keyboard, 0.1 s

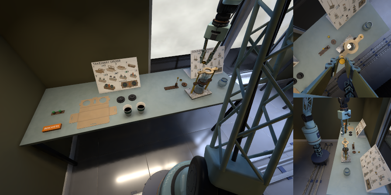R 439 470 791, 1 100 0, 83 -1 -56, 27. Base. Camera 847, 0 75 66, 100 0 0

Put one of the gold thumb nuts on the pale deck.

> f13 x26
